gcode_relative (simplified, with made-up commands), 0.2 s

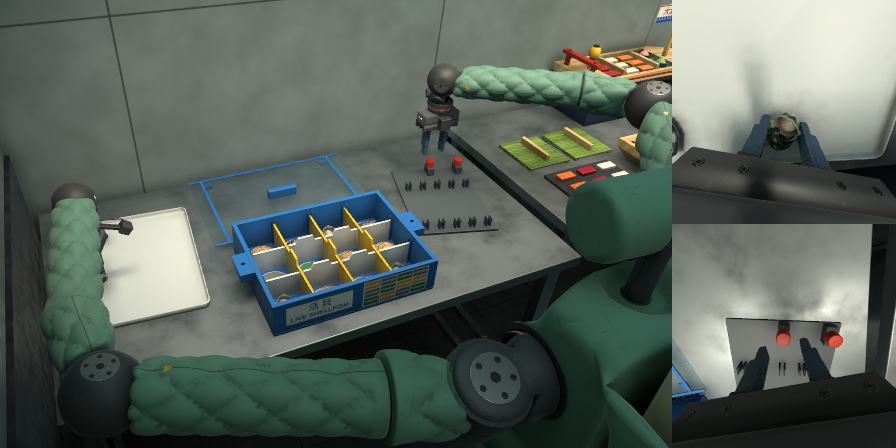R 882 -184 91, 0 0 -100, 0 -100 0, 44. L 750 759 21, 0 0 -100, -93 36 0, 38. Base. Camera -316 689 929, 71 -34 -61, -41 -91 4

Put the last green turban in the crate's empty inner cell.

T2 G91 G1 X-1.2 Y-3.2 Z24.4 A-0.3 B-0.3 C1.0 S35.9
